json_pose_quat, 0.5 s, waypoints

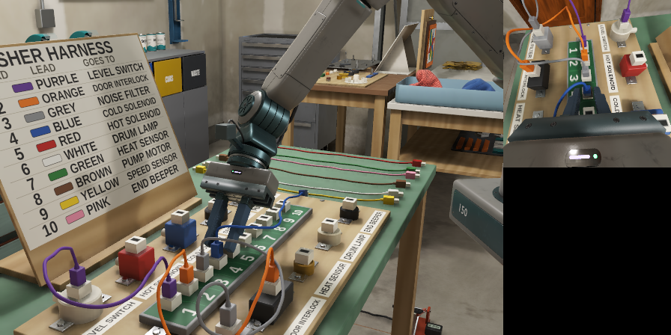R 651 120 61, 35 57 -74, 85 -53 0, 26. Base. Camera 673 870 417, -9 -95 -30, -100 9 0
{"arm": {"position": [0.651, 0.120, 0.061], "rotation": [0.176, -0.815, -0.452, -0.315], "gripper": 0.026}, "base": [0.000, 0.000, 0.000]}

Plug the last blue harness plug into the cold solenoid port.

{"arm": {"position": [0.645, 0.110, 0.081], "rotation": [0.177, -0.816, -0.452, -0.316]}}
